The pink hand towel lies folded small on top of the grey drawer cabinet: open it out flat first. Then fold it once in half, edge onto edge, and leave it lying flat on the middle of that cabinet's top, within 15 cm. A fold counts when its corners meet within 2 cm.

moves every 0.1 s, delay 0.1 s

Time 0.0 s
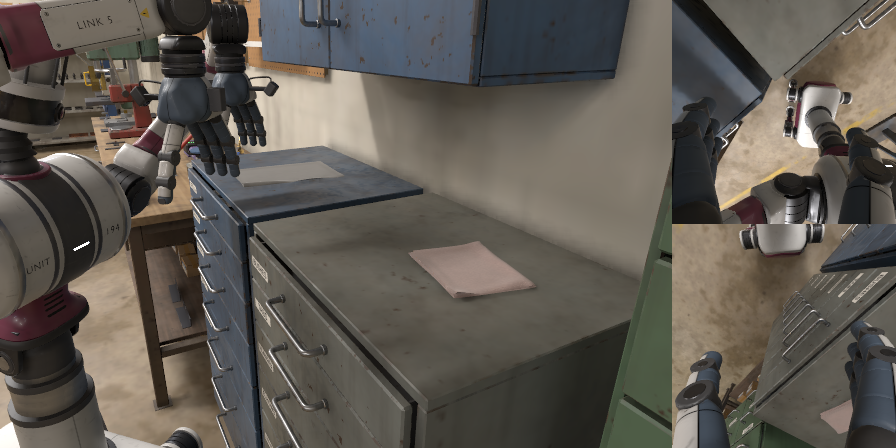C521 R447547427500600500531500595126t500425645i523574647m500574647r477574647e386509380 L447551503500600500469500405126t500576645i523426647m500426647r477426647e417524569

hold
Li500498499r500498499
Li500490495r500490495
Li500486493r500486493
Li500480489r500480489
Li500484491r500484491
Li500487491r500487491
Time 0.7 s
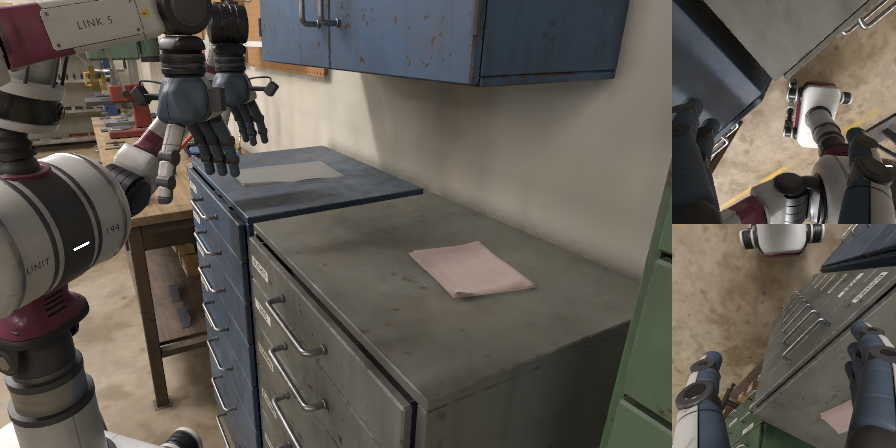C521 R447547427500600500531500595126t500425645i523574647m500574647r477574647e386509380 L447551503500600500469500405126t500576645i523413640m500426647r477413640e417524569

Li500491492r500491492
hold
hold
Ri500503499r500503499
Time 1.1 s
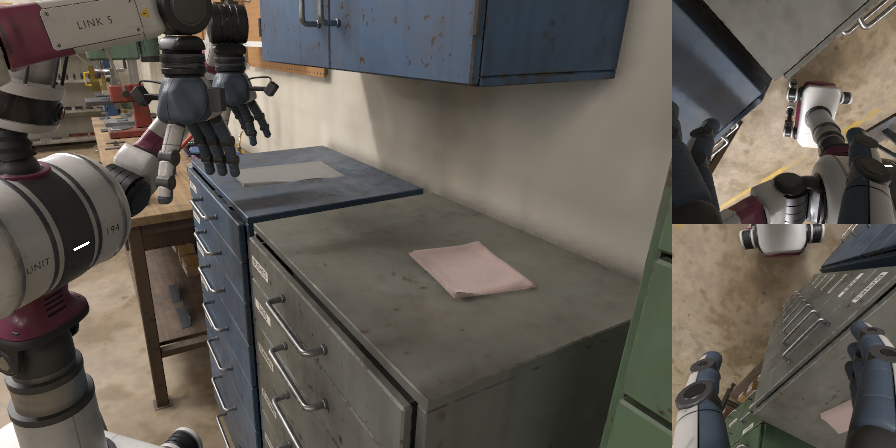C521 R447547427500600500531500595126t500425645i523574647m500574647r477574647e386509380 L447551503500600500469500405126t500576645i523399630m500426647r477399630e417524569

Ri500511495r500511495 Li500499500r500499500
Ri500517491r500517491
Ri500519489r500519489
Ri500514491r500514491
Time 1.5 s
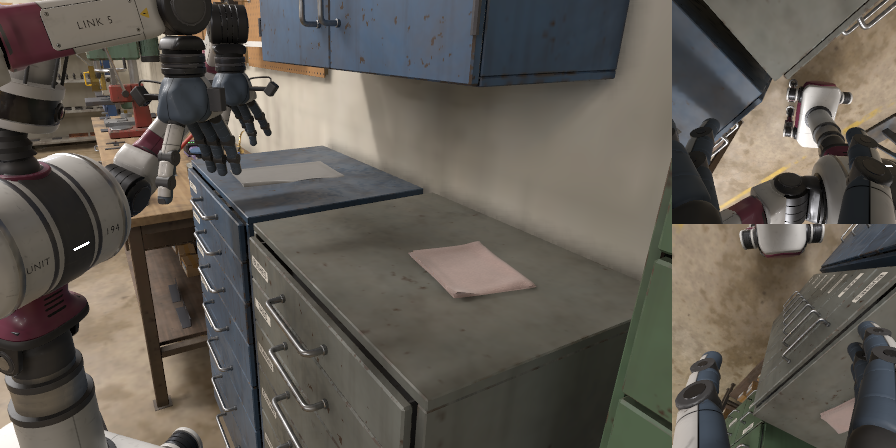C521 R447547427500600500531500595126t500425645i523585641m500574647r477585641e386509380 L447551503500600500469500405126t500576645i523397629m500426647r477397629e417524569

Ri500512491r500512491
Ri500509493r500509493
hold
Rt500501500i500504497m500499500r500504497 Lt500499500m500501500
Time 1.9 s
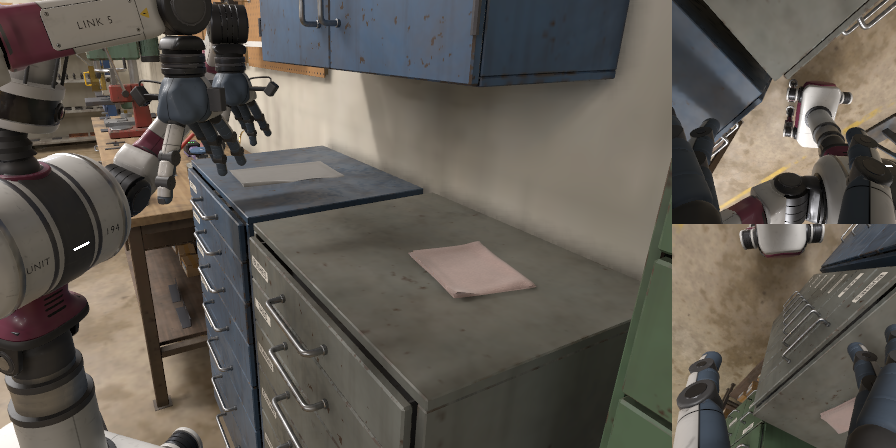C521 R447547427500600500531500595126t500424645i523600631m500574647r477600631e386509380 L447551503500600500469500405126t500576645i523398629m500426647r477398629e417524569

R501501500501503499500t500509500m500491500 L506502498499501499500t500491500m500509500
R502501499503508497500t500512500m500488500 L516504494498501496500t500488500m500512500e511507498
R503502499505513495500t500511500m500489500 L524506490497502494500t500489500m500511500e519512497
R503503499506515495500t500509499m500490499 L528507488496503493500t500491499m500511499e520514497
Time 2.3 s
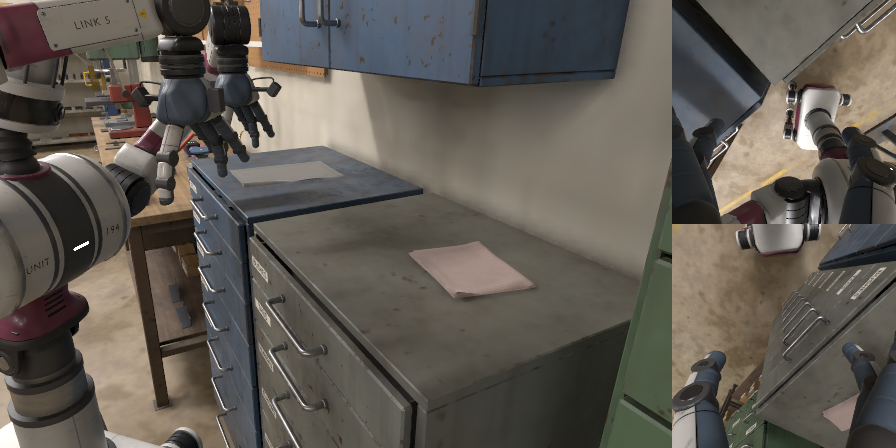C521 R447547427502600502536498593117t500431646i523603629m500566647r477603629e385509379 L450552502502600499469500405117t500569646i523398629m500434647r477398629e419526569

R503503499507516495500t500508499m500489499 L530507488495503492500t500493500m500511500e515510497
R503503499507518494500t500507500m500489500 L532508488495503491500t500494500m500511500
R504503498508519494500t500506500m500488500 L535508487495503490500t500494500m500512500
R504504498510519495500t500507500m500487500 L537509486495503489500t500493499m500512500
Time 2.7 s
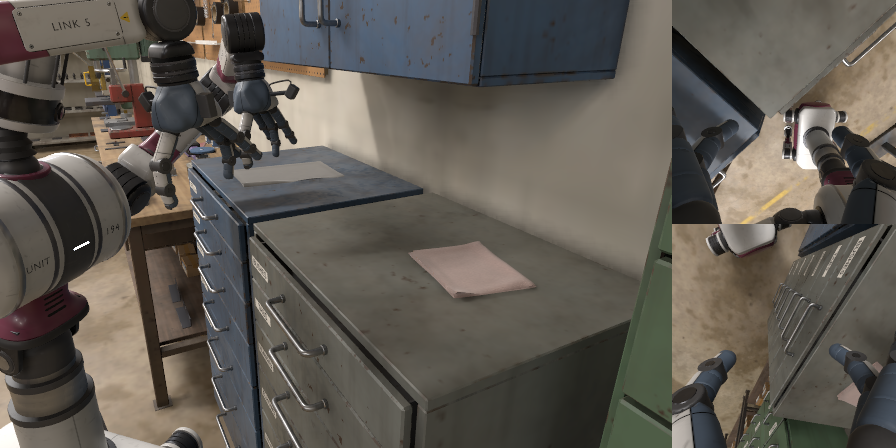C521 R449549427511599509556486582094t500441645i523603629m500553646r477603629e380507375 L463555497513599492464497407095t500559646i523398629m500447647r477398629e426530567

R505504498511520495500t500508500m500488500e490503482 L538510484495503489500t500492499m500512500
R504504498512521495500t500509500m500488500e492506478 L539510484495503489500t500492499m500512500
R504504498513521496500t500509500m500488500e491506479 L540510484495503489500t500492500m500512500
R504504499513521496500t500509500m500488500e492507479 L540510484494504488500t500491500m500512500
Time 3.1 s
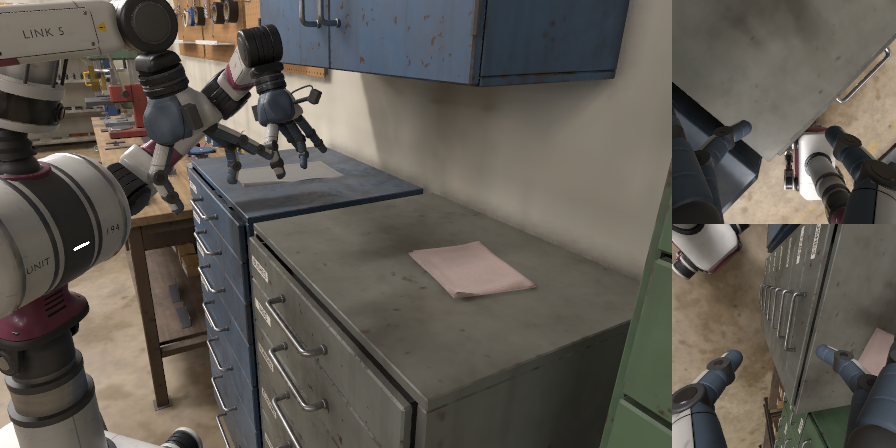C521 R451550426523595519576470558074t500448645i523603629m500539647r477603629e376508367 L479559490526595485460497409074t500552645i523398629m500460647r477398629e430532565

R505504499514521497500t500509500m500488500e492508479 L540510484495504488500t500490500m500512500
R505504499516521497500t500509500m500488500e491507480 L541511485495503489500t500490500m500512500
R505505498517521498500t500509500m500495500e491509479 L540512484496502489500t500490500m500505500
R505505498517521499500t500511500m500495500e491509481 L538511484496502489500t500488500m500505500
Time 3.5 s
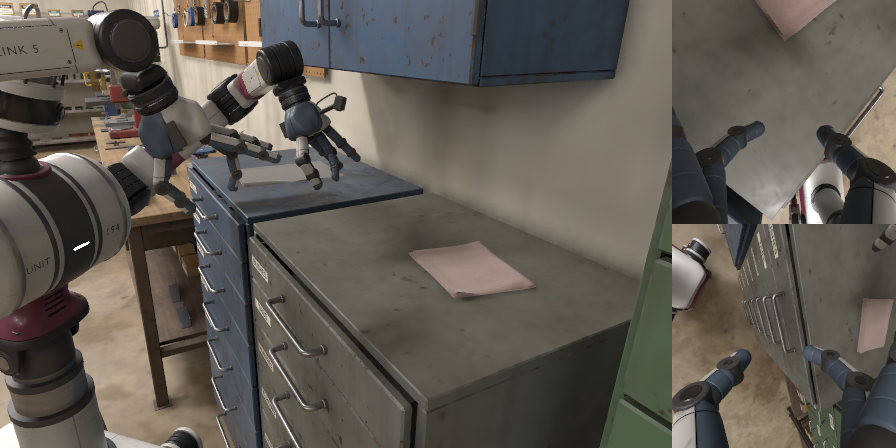C521 R454552426537588531588456520048t500459645i523603629m500524647r477603629e371512357 L499564483541588476454497411048t500541645i523398629m500476647r477398629e436536561

R505505498518520499500t500512500 L537511484496503490500t500488500m500503500e510505491
R505504498518519499500t500512500 L536511486496502491500t500488500e509503490
R504504499518518500500t500509500e492509484 L533511486497502493500t500488500m500502500
R504505499518517501500t500509497i500498502m500486495r500498502e495510484 L530511486498501494500t500492498i500501501m500514496r500501501
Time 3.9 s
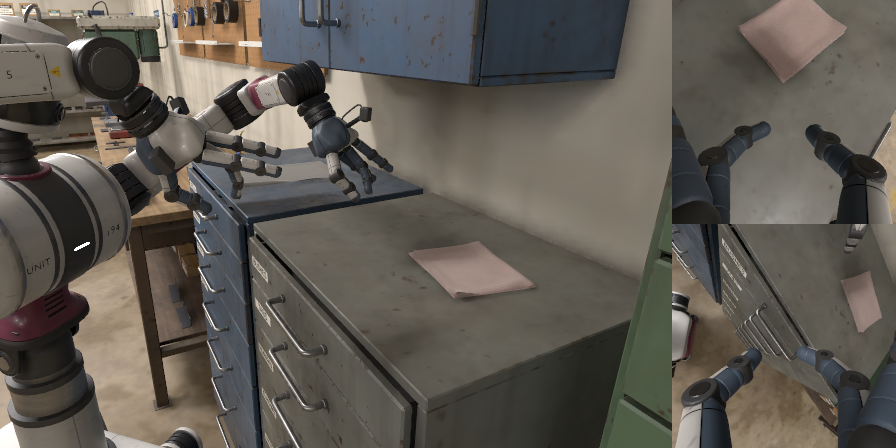C521 R456554426547579539588455487034t500469645i523603629m500521647r477603629e368514352 L513568477550581471451499413034t500530645i523398629m500479647r477398629e439537558

R505506498519516501500t500504499i500500499m500499500r500500499 L529512487498501495500t500497500i500500499m500501500r500500499
R505505498519515501500t500508498i500499501m500490497r500499501 L526511489t500493498i500501500m500509497r500501500
R504503499518514502500t500516495i500497503m500483492r500497503 L522511490t500499501i500499499m500494502r500499499
R504504499518512502500t500501501i500503497m500506502r500503497 L520511489i500496496m500495501r500496496
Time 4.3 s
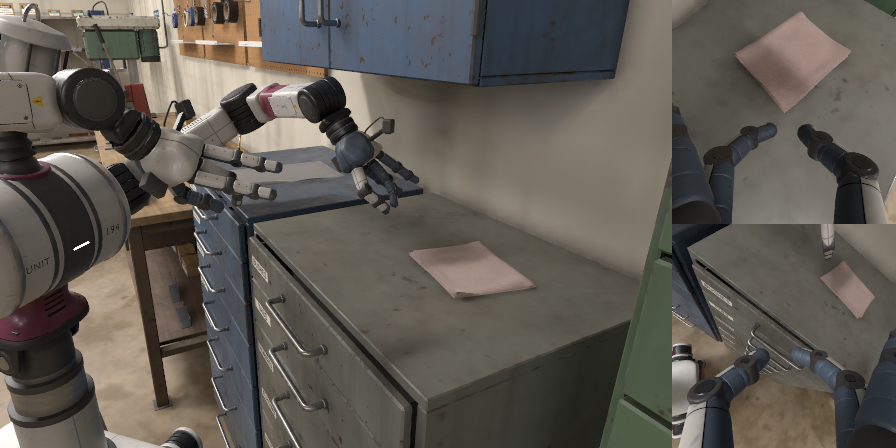C521 R458556425557567548581466452018t500478644i523600631m500513645r477600631e363516346 L526573471554577468449500414018t500522644i523401632m500486645r477401632e446540550

R504505499517511502500i500503497r500503497 L519512489501500501500t500501501i500496496r500496496
R503504499516510502500 L519513490502500503500i500496496r500496496
R503502499515509502500i500501499r500501499 L517513490503500505500
R503503499514508502500m500502500 L516513490504500505500
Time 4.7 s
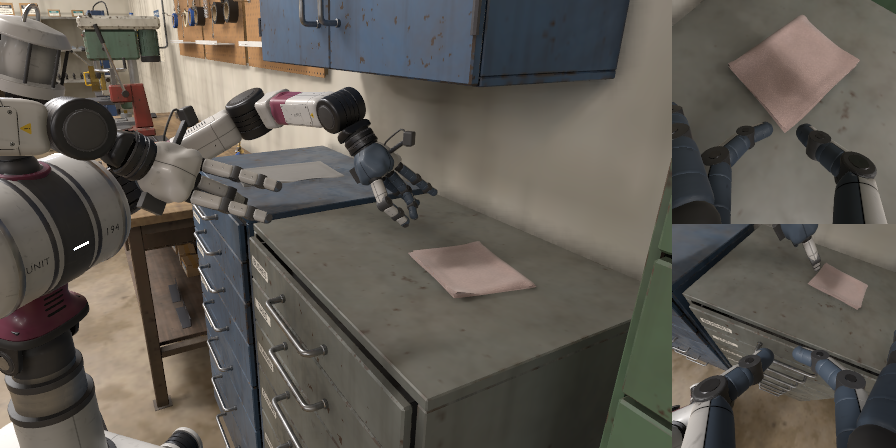C521 R460557425562557553573480435021t500479644i523602629m500518647r477602629e361517345 L533577467552579469449500414024t500522645i523400632m500481646r477400632e449541543

R503503499512507502500 L515512491504500505500
R503503499510505502500 L512511492503500504500
R502502500508504501500 L509508494502500503500
R501502500506503501500 L506505496501500502500
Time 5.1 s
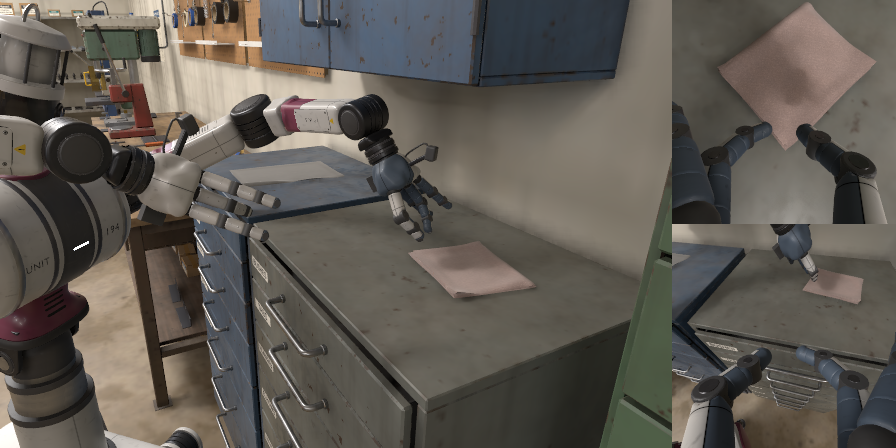C521 R461558425567549557566497425025t500478645i523603629m500520647r477603629e359516345 L540583463546585473449500414024t500522645i523400632m500480646r477400632e455544530

R500500500
hold
hold
L501500500
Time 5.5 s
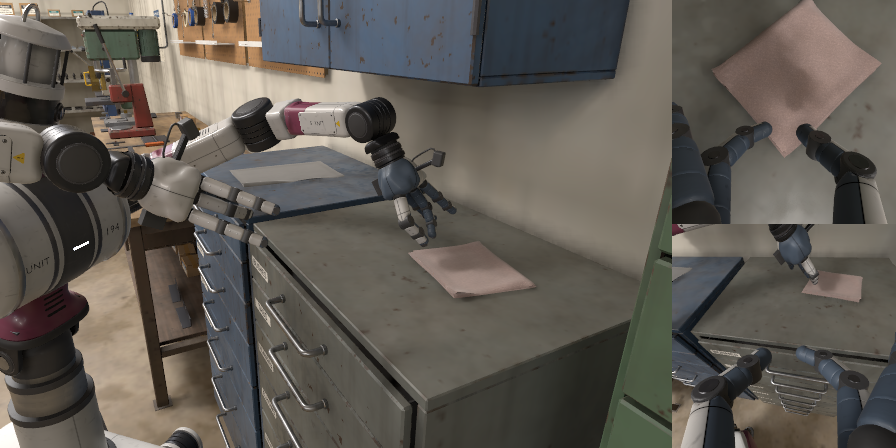C521 R461558425567547557565500424025t500478645i523603629m500520647r477603629e359516345 L541584462544586474449500414024t500522645i523400632m500480646r477400632e455545529

L502502500501500503500
L504505500503500506500
L505507500504500508500
L505508500503500508500
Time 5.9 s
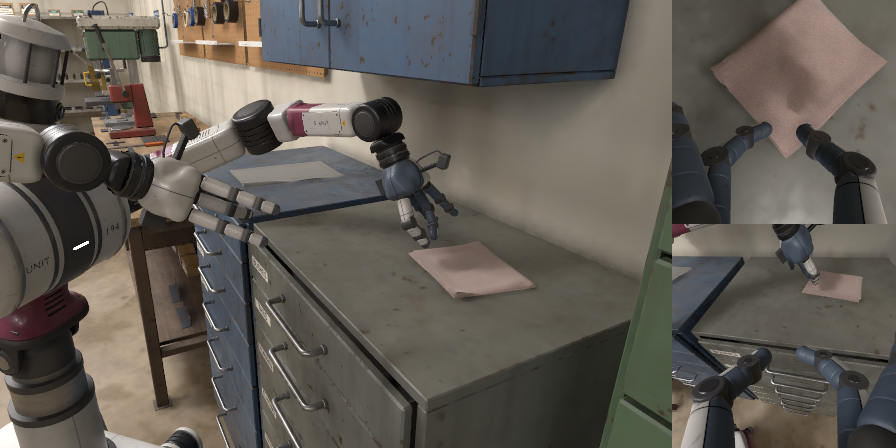C521 R462558425567547557565500424025t500478645i523603629m500520647r477603629e359516345 L542585463540589476449499414024t500522645i523400632m500480646r477400632e456545525

L504508500502500507500
L503508500502500505500
L501508500
L500508500
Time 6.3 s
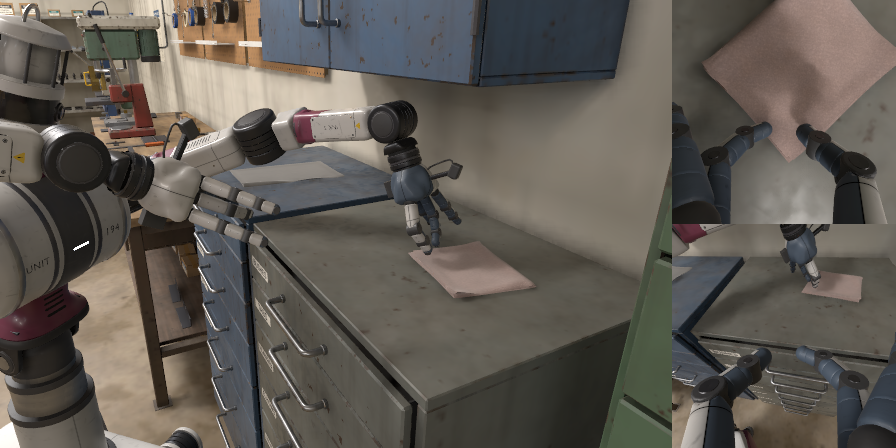C521 R462558425567547557565500424025t500478645i523603629m500520647r477603629e359516345 L543589462531593479449497414024t500522645i523400632m500480646r477400632e458549515

L500508501
L500507500
L500506500
hold
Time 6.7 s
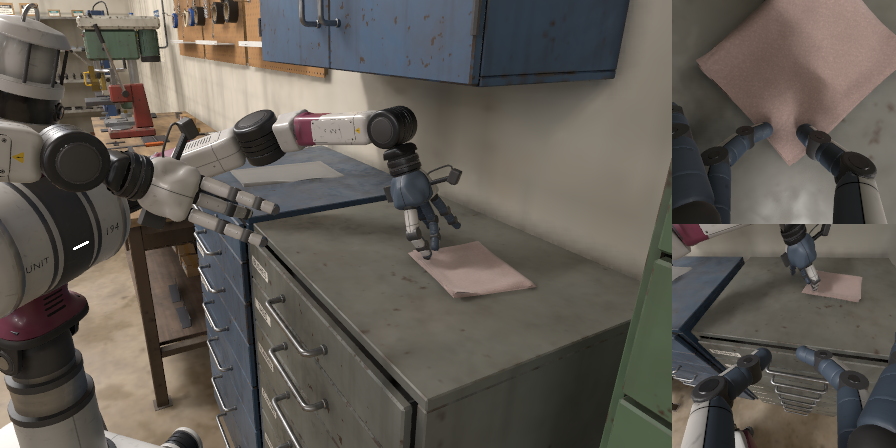C521 R461558425567547557565500424025t500478645i523603629m500520647r477603629e359516345 L543591463532592479449498414023t500522645i523400632m500481646r477400632e458550517

L501506500
Lm500498502
Lt500499500
Lm500497502
Lm500497502
L500504499
L500500499m500496503
L501498499
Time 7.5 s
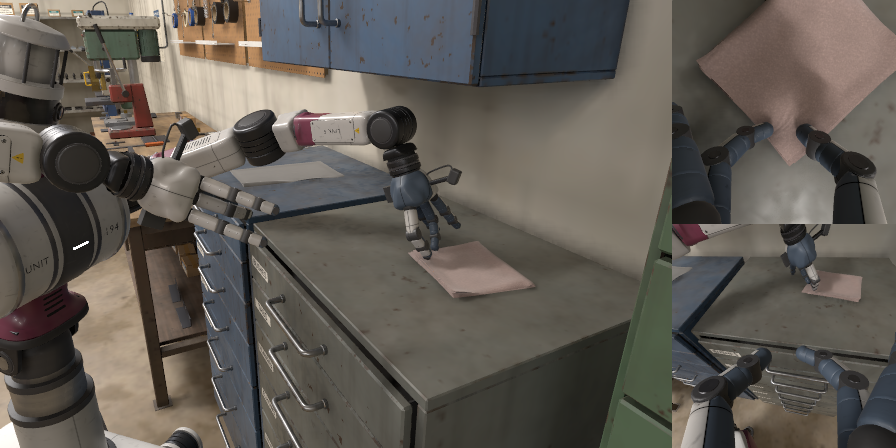C521 R461558425567547557565500424025t500478645i523603629m500520647r477603629e359516345 L543591463532592479449498414023t500522645i523400632m500481646r477400632e458550516

hold
L500500500m500497501
hold
hold
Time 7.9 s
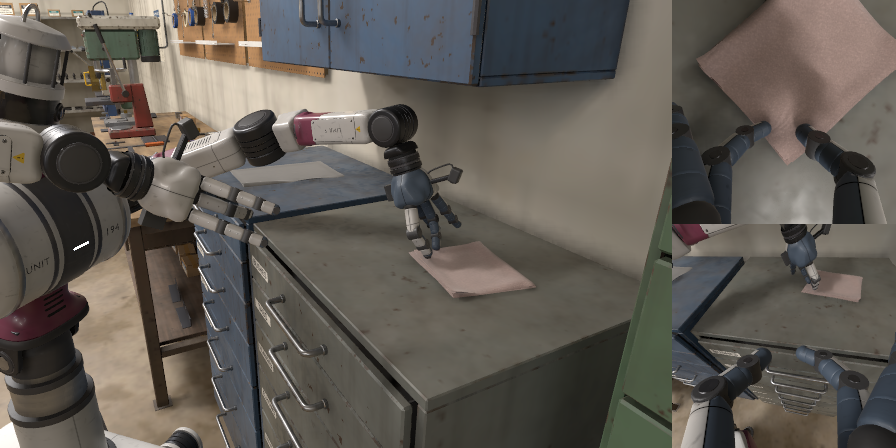C521 R461558425567547557565500424025t500478645i523603629m500520647r477603629e359516345 L543590463531593479449498414025t500521645i523400632m500479648r477400632e458549516

Lt500496500i500497497m500507499r500497497
Lt500495500m500508499
Lt500495500m500508499
Lt500495500i500497497m500507499r500497497
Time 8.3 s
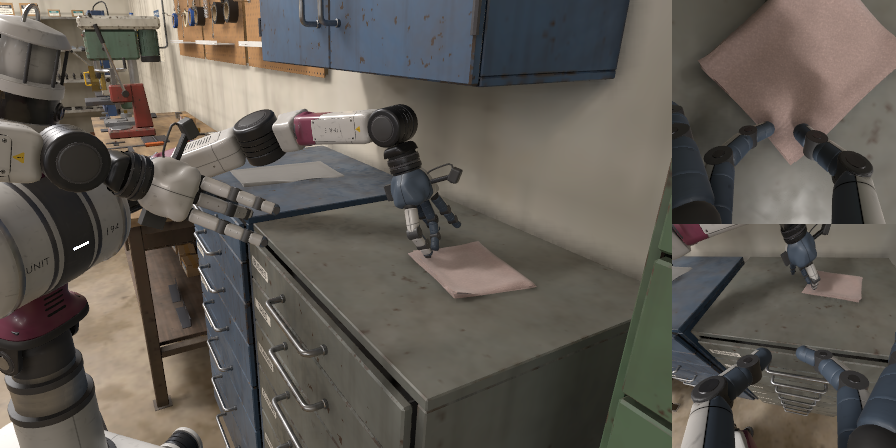C521 R461558425567547557565500424025t500478645i523603629m500520647r477603629e359516345 L543590463531593479449498414017t500518645i523401632m500484647r477401632e458549516

Lt500495500m500506499
Lt500495500m500506500
Lt500495500m500505500
Lt500495500m500505500
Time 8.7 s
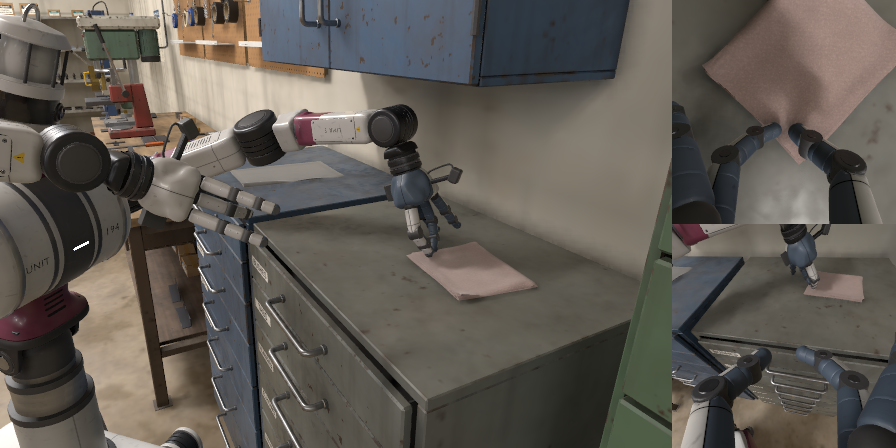C521 R461558425567547557565500424025t500478645i523603629m500520647r477603629e359516345 L543590463531593479449497414005t500513645i523401632m500491647r477401633e458550516

Lt500495500m500506500
Lt500495500m500505500
Lt500495500m500506500
Lt500494499
Lt500494500
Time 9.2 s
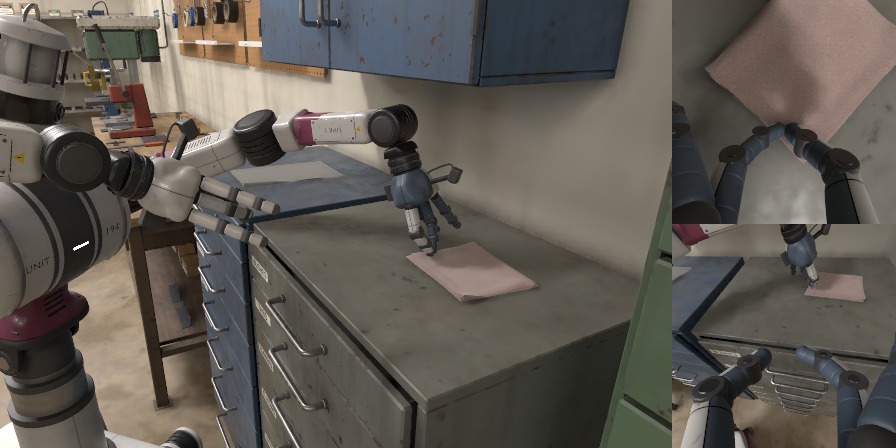C521 R461558425567547557565500424025t500478645i523603629m500520647r477603629e359516345 L543590463531593479449497414000t500509646i523401633m500495648r477401633e458550516

Lt500493497m500512495
Lt500481489i500499499m500530481r500499499
Lt500470480i500502502m500544465r500502502
Lt500467477i500505504m500548459r500505504
Li500506504r500506504
Lt500469479i500506504r500506504
Li500505504r500505504
Li500507504r500507504
hold
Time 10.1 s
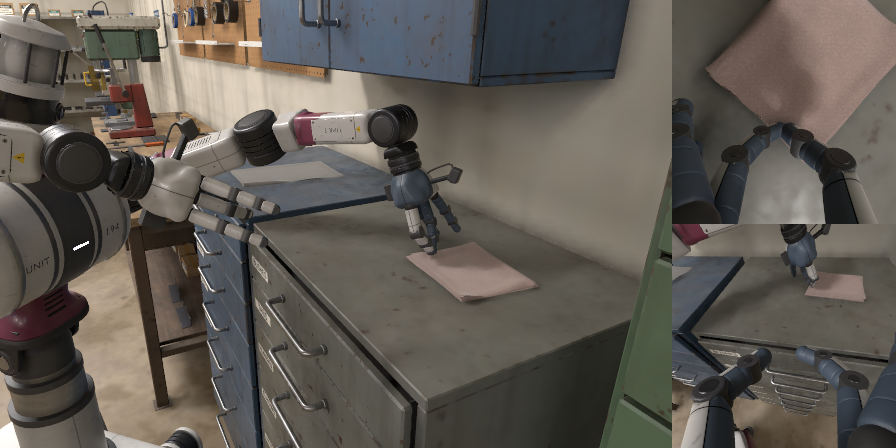C521 R461558425567547557565500424025t500478645i523603629m500520647r477603629e359516345 L543590463531593479449497414000t500505645i523409638m500495648r477409639e458549516

L500498500i500504502r500504502
L500494500i500505502r500505502
L500492500i500505503r500505503
L500494500i500505502r500505502
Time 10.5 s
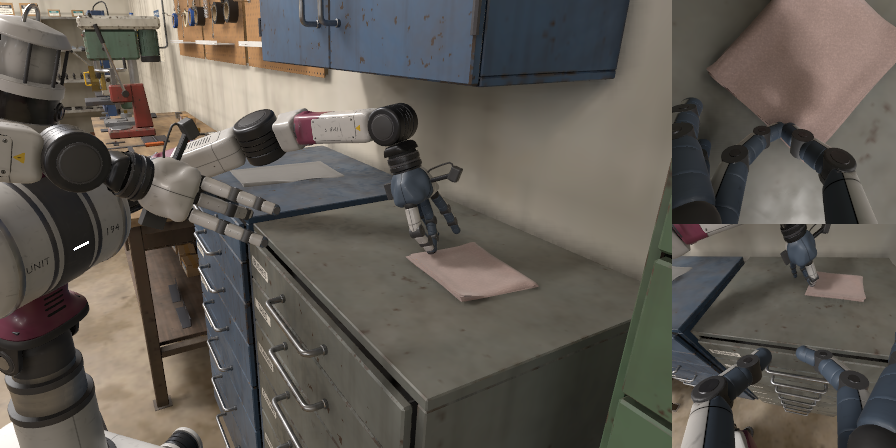C521 R462558425567547557565500424025t500478645i523603629m500520647r477603629e359516345 L543589463531593479449497414000t500505645i523416642m500495648r477416642e458549516

L500497500i500505502r500505502
L501499500i500503501r500503501
Lt500501500i500497498m500500499r500497498
L500500500t500502500i500487493m500499499r500487493
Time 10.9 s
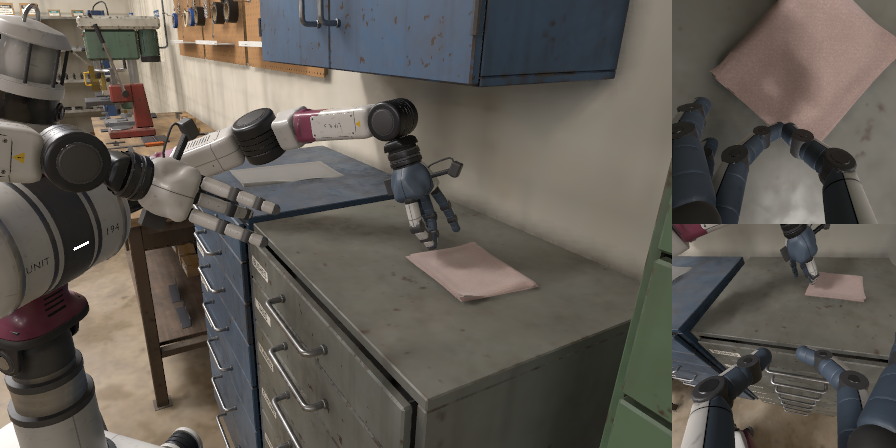C521 R462558425567547557565500424025t500478645i523603629m500520647r477603629e359516345 L543587463531593479449497414000t500505645i523422645m500495648r477422645e458549515

Lt500502500i500483490m500499499r500483490
Lt500495497i500489494m500510494r500489494
Li500506504r500507504
Lt500497498i500508505m500506497r500508505
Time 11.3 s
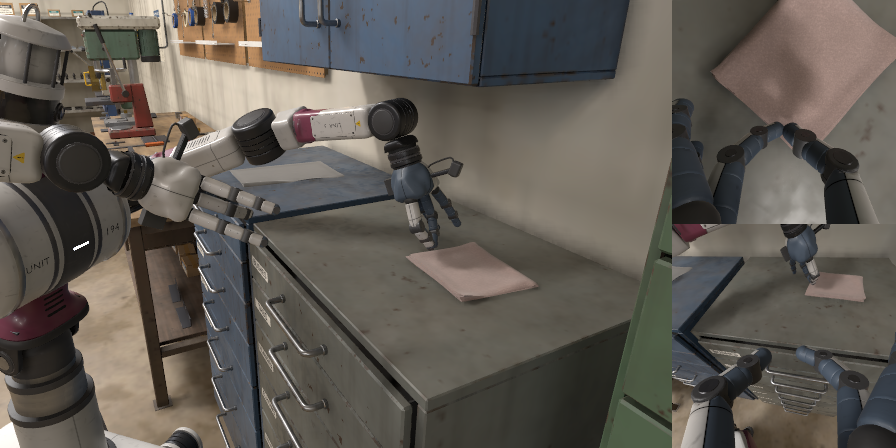C521 R462558425567547557565500424025t500478645i523603629m500520647r477603629e359516345 L543587463531593479449497414000t500507645i523408637m500493648r477408637e458549515

L500500498t500503500i500503502m500499499r500503502
L499499495t500512500i500490493m500489500r500489493
L498499492t500518500i500487491m500483500r500485490
L498499492i500487491r500487491
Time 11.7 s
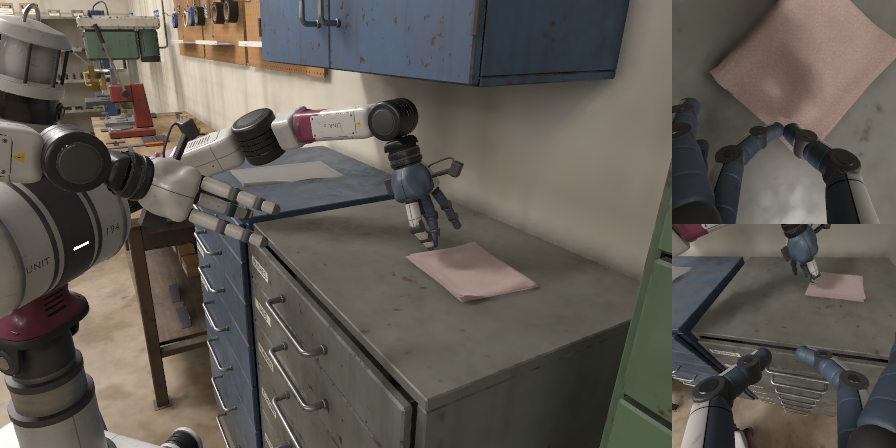C521 R462558425567547557565500424025t500478645i523603629m500520647r477603629e359516345 L543587462531593479449497414000t500510644i523412640m500492647r477412640e458549514

L498499493i500491493r500492493
L499499495t500505500m500496500
Lm500499500r500497497
L500500499
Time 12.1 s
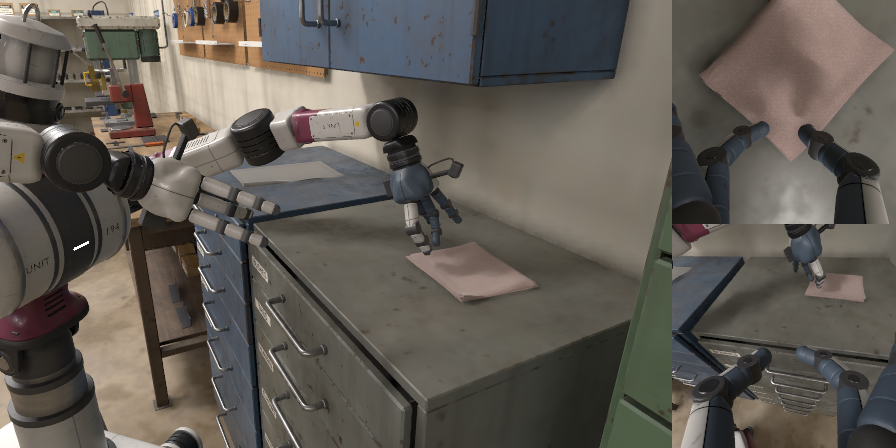C521 R462558425567547557565500424025t500478645i523603629m500520647r477603629e359516345 L542586459531593479449497414030t500525644i523398630m500477647r477401632e457548512

Lt500500501m500501500
hold
Lt500499500
L500501499501499500500r500496496
L499502498502496499500
L499504496502494499500t500499500
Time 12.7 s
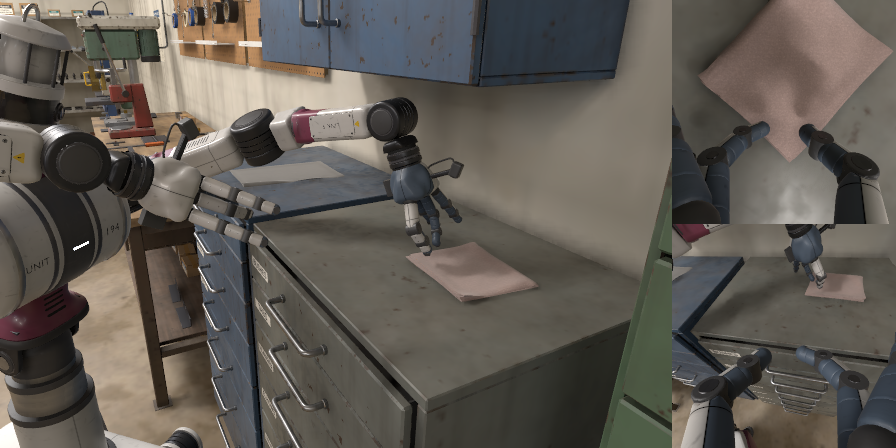C521 R462558425567547557565500424025t500478645i523603629m500520647r477603629e359516345 L542587458532593480450498413029t500524645i523398630m500478647r477400632e457548511

L499504496502494499500
L500505497502496499500
L500505499
L500505500
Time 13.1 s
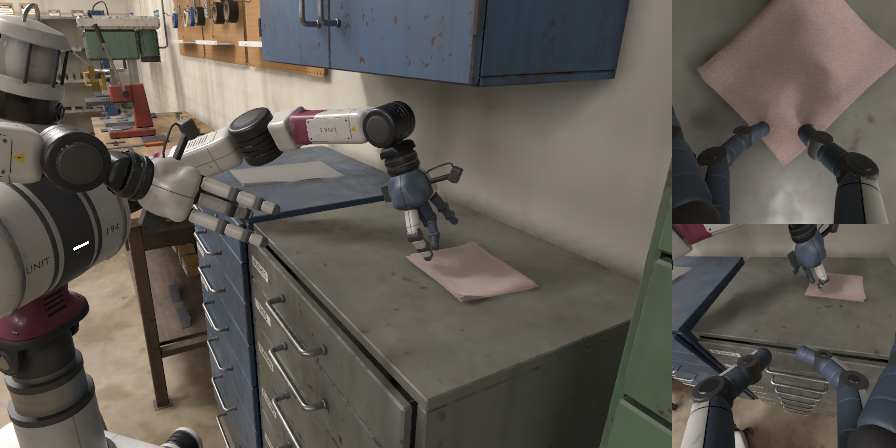C521 R462558425567547557565500424025t500478645i523603629m500520647r477603629e359516345 L542589457534593485457502410028t500524645i523398630m500478647r477400632e457548510

L500505501
hold
hold
hold
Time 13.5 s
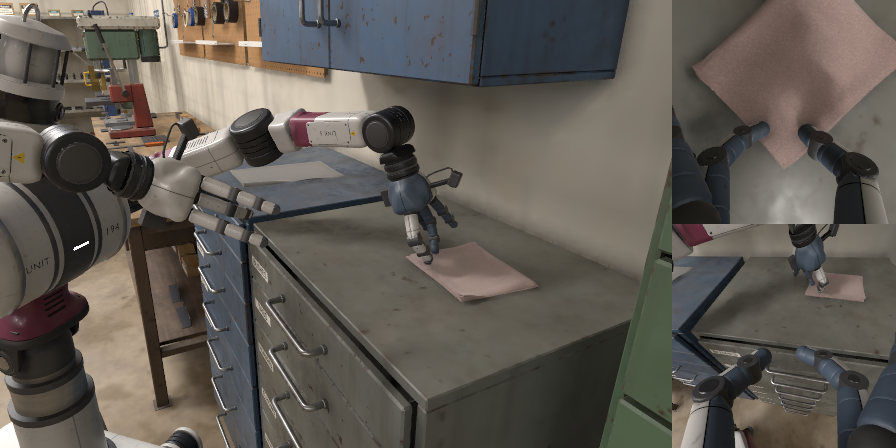C521 R461558425567547557565500424025t500478645i523603629m500520647r477603629e359516345 L542590457534593485457502410028t500524645i523398630m500478647r477400632e457548511

L500501500t500495500m500506500r500497497
hold
Lm500506500
Lt500495500m500506499
Lt500495500m500506499
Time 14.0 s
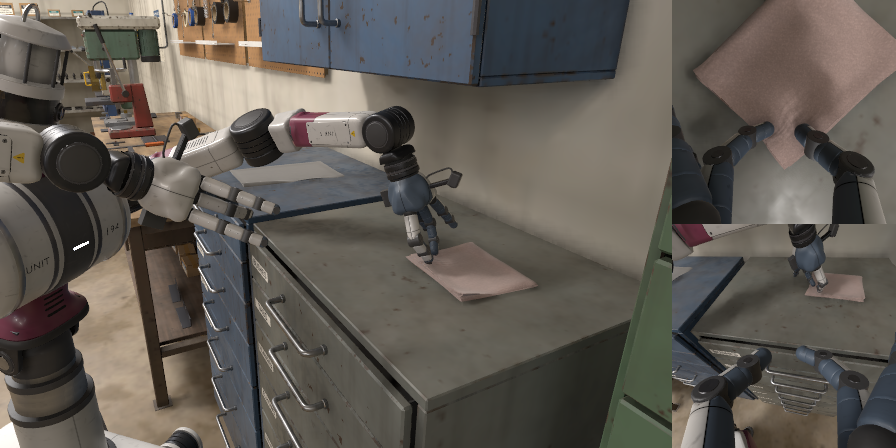C521 R461558425567547557565500424025t500478645i523603629m500520647r477603629e359516345 L542590457534593485457502410018t500519645i523398630m500483647r477401632e457548511

Lt500495500m500506500
Lt500495500m500505500
Lt500495500m500505500
Lt500495500m500505500
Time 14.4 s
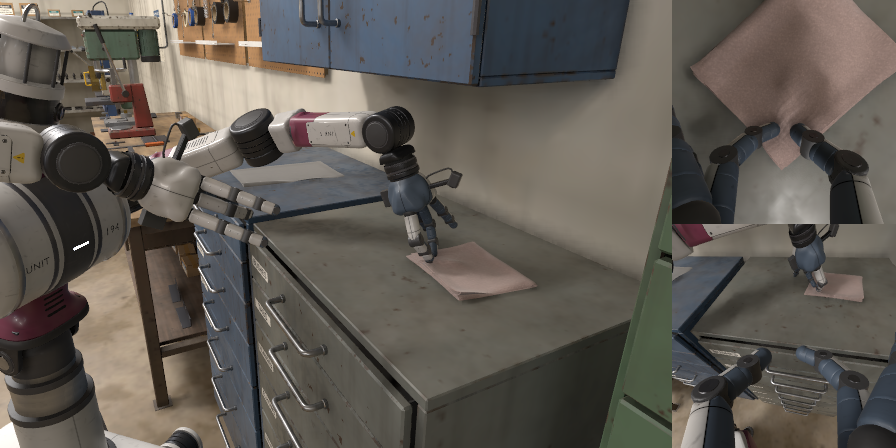C521 R462558425567547557565500424025t500478645i523603629m500520647r477603629e359516345 L542590457534593485457502410007t500514645i523398630m500490647r477401632e457548511

Lt500495500m500505500
Lt500495500m500505500
Lt500495500m500506500
Lt500495500m500506500
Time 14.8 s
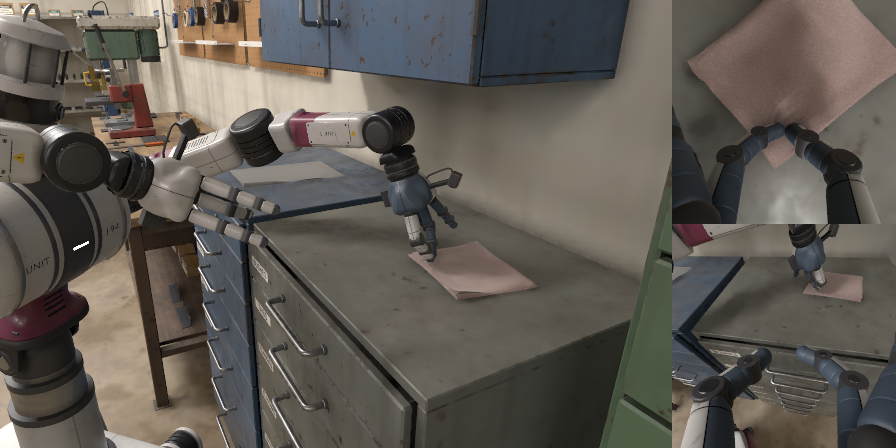C521 R462558425567547557565500424025t500478645i523603629m500520647r477603629e359516345 L542590457534593485457502410000t500509645i523398630m500494647r477401632e457548511

Lt500495500
Lt500494500m500505499
Lt500495499m500504498
Lt500486493i500501501m500523488r500498498
Lt500475484i500504503m500539472r500501501
Lt500467477i500506505m500548459r500504503
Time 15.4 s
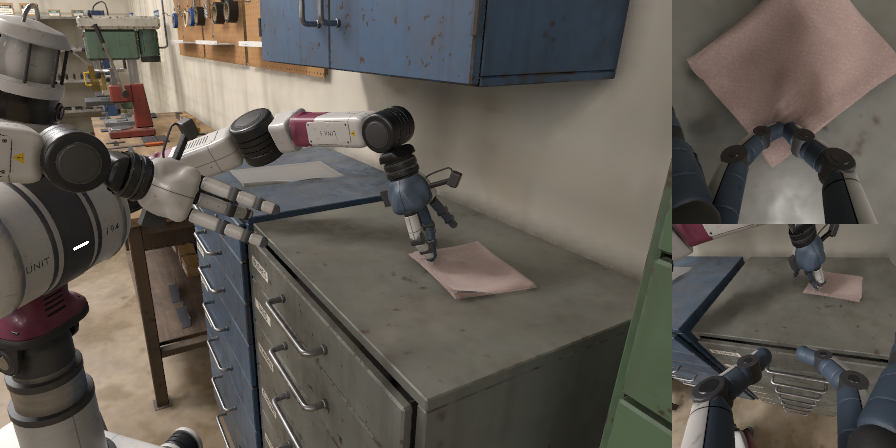C521 R462558425567547557565500424025t500478645i523603629m500520647r477603629e359516345 L542590457534593485457502410000t500506645i523399630m500495648r477402633e457548511

Li500506505r500505504
Lt500470479i500506505r500506504
Li500506505m500548459r500507505
Li500507505
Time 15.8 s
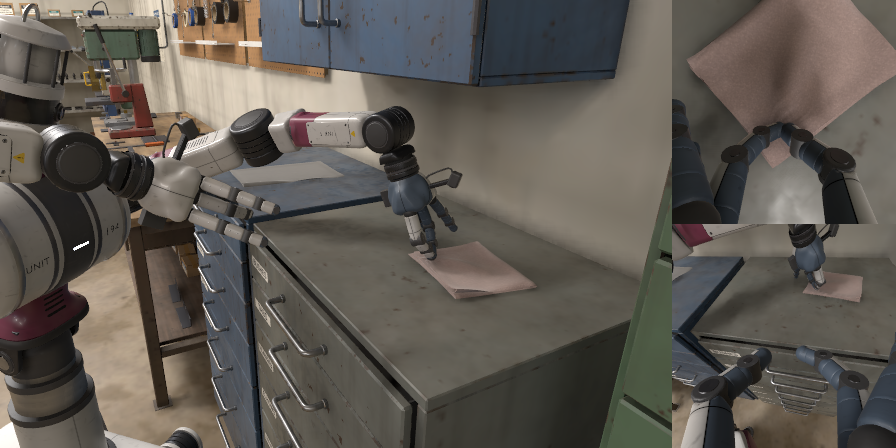C521 R461558425567547557565500424025t500478645i523603629m500520647r477603629e359516345 L542590457534593485457502410000t500505644i523405636m500495648r477408637e457548511

Lr500506504
Lr500504502
Li500503502r500502501
L500499500i500503502r500502501
L500495500i500503502r500503502
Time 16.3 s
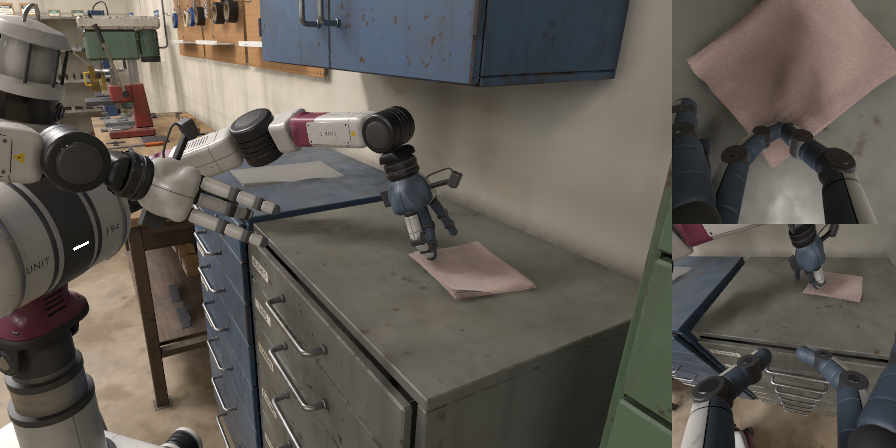C521 R462558425567547557565500424025t500478645i523603629m500520647r477603629e359516345 L542590457534593485457502410000t500505644i523412640m500495648r477414642e457548511

L500491499
L500492500
Lr500501500
Lr500499499
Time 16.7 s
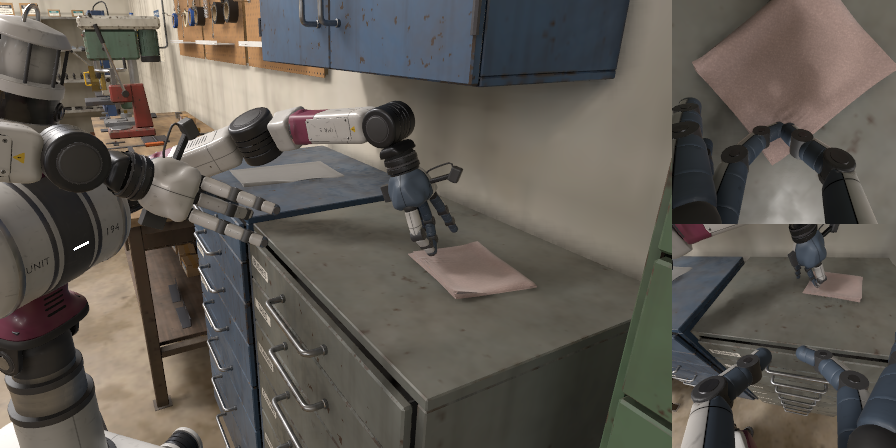C521 R461558425567547557565500424025t500478645i523603629m500520647r477603629e359516345 L542588457534593485457502410000t500505644i523414642m500495648r477417643e457548510

Lt500501500i500496497m500501498r500496497
Li500492494r500491494
Lt500501500i500490493m500501498r500488492
Lt500485491i500499499m500526484r500498499
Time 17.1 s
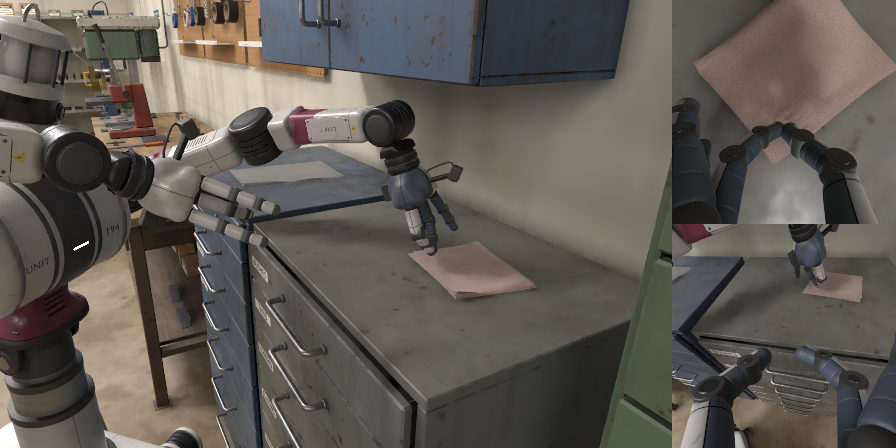C521 R462558425567547557565500424025t500478645i523603629m500520647r477603629e359516345 L542588457534593485457502410000t500507645i523410639m500492648r477412640e457548510

Lt500481489i500507504m500532480r500507504
Lt500484491i500507504m500527484r500507504
L501499502500501500500t500492494i500500501m500518489r500501500
L501499505499502500500t500508499i500491494m500499497r500489493
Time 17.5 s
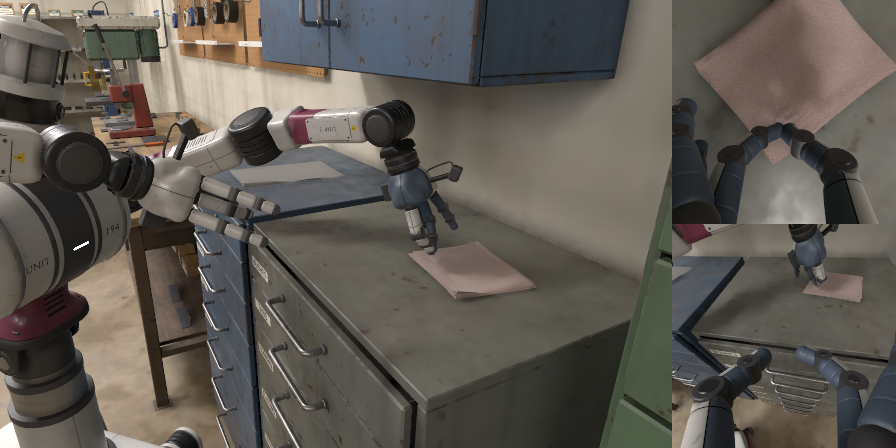C521 R462558425567547557565500424025t500478645i523603629m500520647r477603629e359516345 L542588457534593485456502410000t500505644i523413640m500494647r477415641e457548510

L502499507499503501500t500519501i500487491m500483500r500484489
L502499508499504501500t500520501i500490492m500481501r500486490
L502499507499504501500i500492493
L502499506499503500500t500508501m500492501
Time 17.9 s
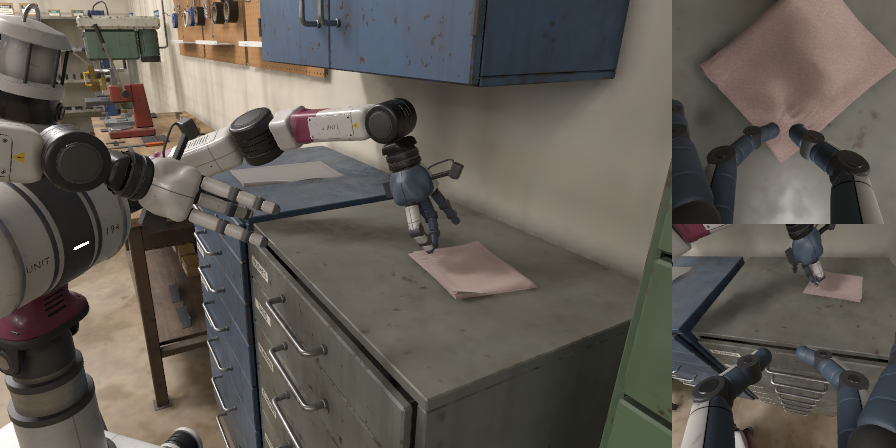C521 R462558425567547557565500424025t500478645i523603629m500520647r477603629e359516345 L543587460533593482452500412022t500521644i523401632m500480647r477399631e457548512

L501500504499502500500i500497498m500498500
hold
Lt500499500i500496496m500501500
L500500499i500498498
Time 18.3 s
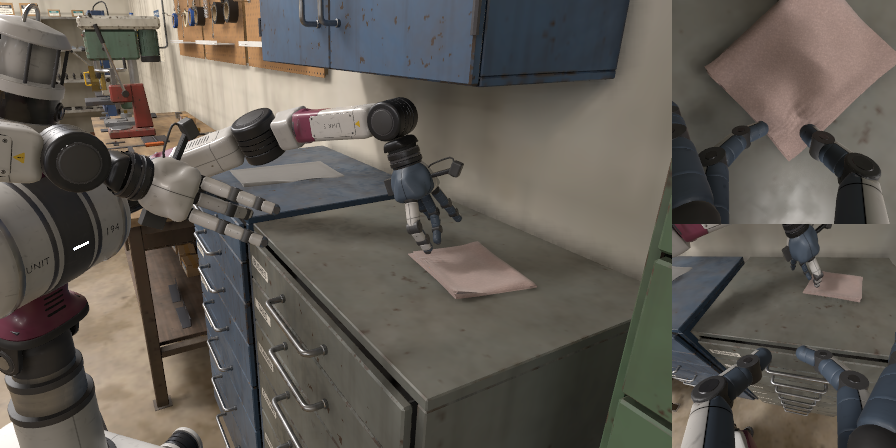C521 R462558425567547557565500424025t500478645i523603629m500520647r477603629e359516345 L543587462532593480450499413032t500526645i523400631m500476647r477397629e458548513

hold
L500501499
L501502497t500499500m500501499
L501504496
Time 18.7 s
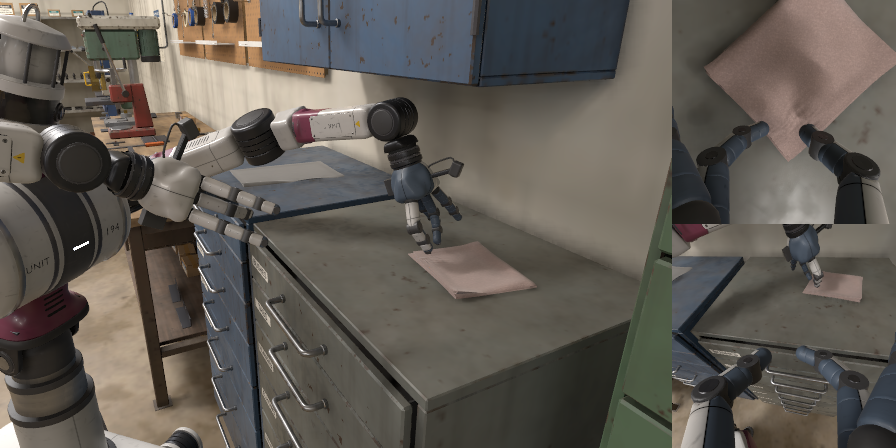C521 R462558425567547557565500424025t500478645i523603629m500520647r477603629e359516345 L543587461532593480450499413030t500525645i523398629m500477647r477397629e458548513

L501505496500501500500t500499500m500501500
L501505497
L500504499
L500504500
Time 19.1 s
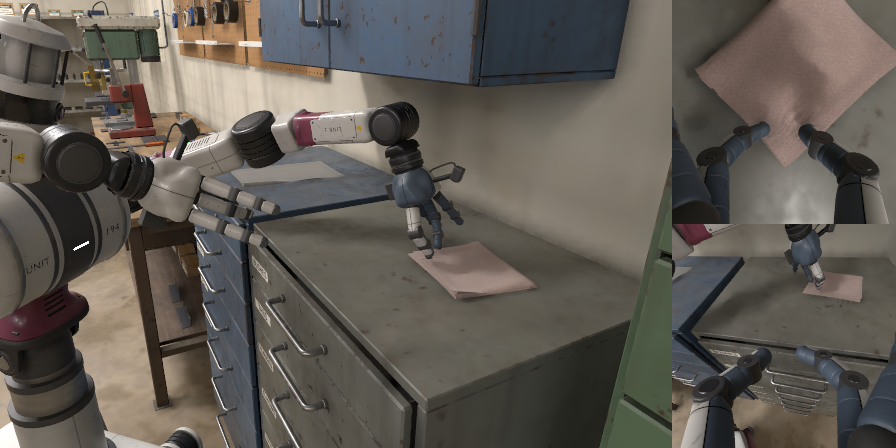C521 R462558425567547557565500424025t500478645i523603629m500520647r477603629e359516345 L544589460532593480449499414029t500524645i523398629m500478647r477397629e458550512

L500504500
L500504500
hold
hold
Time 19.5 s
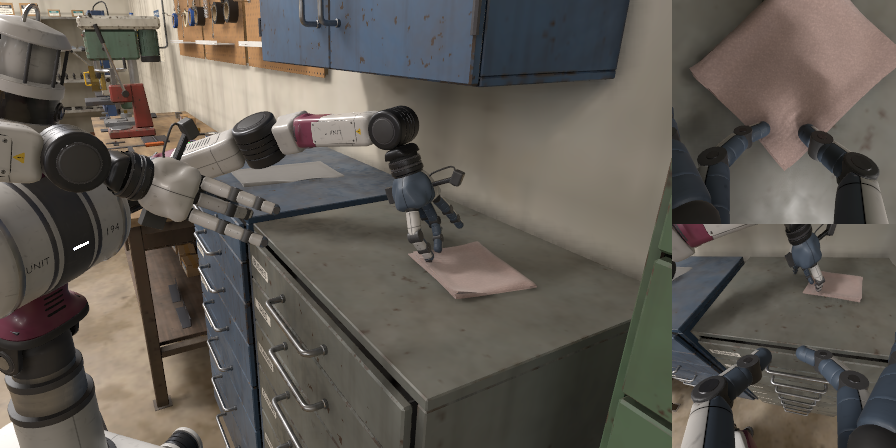C521 R461558425567547557565500424025t500478645i523603629m500520647r477603629e359516345 L543590460532593480449499414028t500524645i523398629m500478647r477397629e458550513

hold
Lt500495500m500505500
hold
Lm500505500
Lt500495500m500505500
Lt500495500m500505500
